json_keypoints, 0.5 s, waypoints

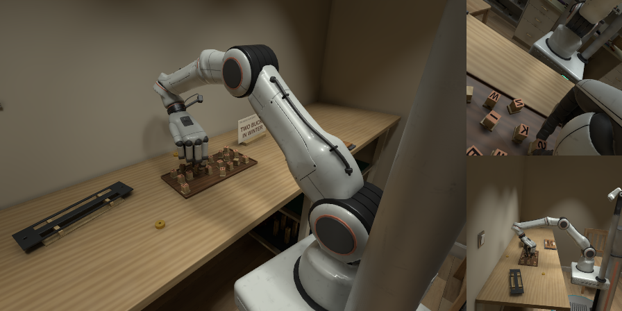R 594 68 850, 0 0 -100, -100 -4 0, 1, tips 18 50 175, 24 82 177, 9 62 95, -14 58 84, -30 58 76. Base. Camera -101 355 1264, 75 -48 -46, -54 -84 -2
{"arm": {"points": [594.0, 67.5, 970.1, 604.5, 67.9, 850.1, 583.6, 67.1, 850.1], "thumb": [17.7, 49.9, 175.5], "index": [23.9, 81.9, 177.2], "middle": [9.2, 62.4, 94.8], "ring": [-13.6, 57.5, 84.3], "little": [-30.1, 57.6, 76.5]}, "base": [0.0, 0.0, 0.000]}

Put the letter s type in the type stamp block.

{"arm": {"points": [570.4, -8.3, 1011.3, 580.0, -5.1, 891.3, 561.1, -11.8, 891.3], "thumb": [26.8, 67.0, 170.2], "index": [24.9, 67.0, 171.9], "middle": [9.2, 63.0, 89.6], "ring": [-14.4, 59.9, 80.0], "little": [-30.4, 59.1, 72.5]}, "base": [-0.1, 0.0, 0.000]}
